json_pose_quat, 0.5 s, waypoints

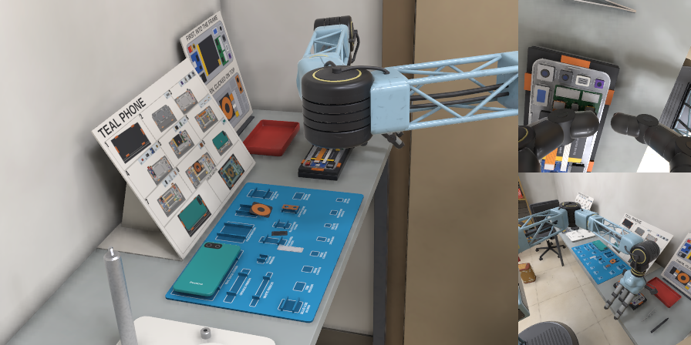R 566 -224 28, -9 -1 -100, -99 -13 9, 11, tips 0 -18 156, 30 125 157, 0 17 160, -30 125 157. Camera 318 1273 759, 27 -85 -46, -96 -27 -7
{"arm": {"position": [0.566, -0.224, 0.028], "rotation": [0.032, 0.750, -0.660, -0.029], "gripper": 0.011, "thumb": [0.000, -0.018, 0.156], "index": [0.030, 0.125, 0.157], "middle": [0.000, 0.017, 0.160], "ring": [-0.030, 0.125, 0.157]}}

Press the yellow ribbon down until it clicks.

{"arm": {"position": [0.565, -0.223, 0.033], "rotation": [0.034, 0.750, -0.660, -0.031], "gripper": 0.013, "thumb": [0.000, -0.020, 0.160]}}
